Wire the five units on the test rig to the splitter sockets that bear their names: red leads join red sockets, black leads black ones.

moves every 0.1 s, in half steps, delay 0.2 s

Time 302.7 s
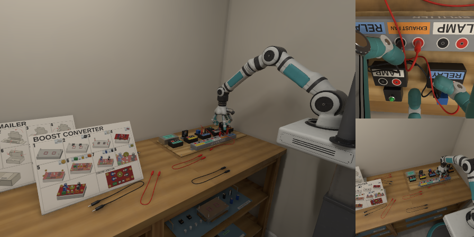C517 R586611593505600505405504530050t500467634i612463629m520527634r480527634l389464631e630489522

R465488448489500509500t500509499m495493499r505493499
R451484426484502513500t500510500m493491500r507491500
R443480413480502515500t500507500m497496500r503496500
R439482408479502517500t500505500m497495500r503496500
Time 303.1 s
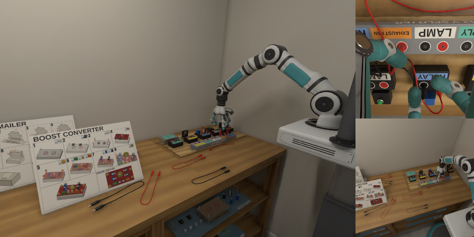C517 R580610585501600499405501530038t500474633i612463629m516522633r484522633l389464631e630487520

R438486407478502519500t500503499m499498499r501498499l498499498
R439494405478502519500t500506496i496501503m496495496r504495496l501500500
R438502407478502519500t500500499i501500500m499499500r501500500l498499498
R439512405476500518500t500503498i498501502m497497498r502497498l500500499
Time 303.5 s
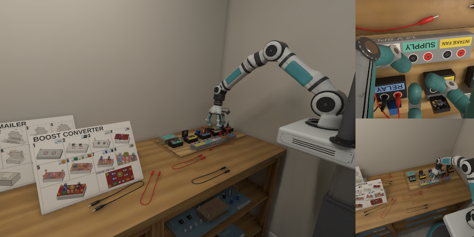C517 R566607564488598484406494532026t500480632i612463629m513517633r487517633l389464631e627483514

R439520405476500518500t500497503i502499498m500501502r500500502l496499496
R441524409478502519500t500498502
R449536422480502515500m501501501
R461550437485500512500i501500499
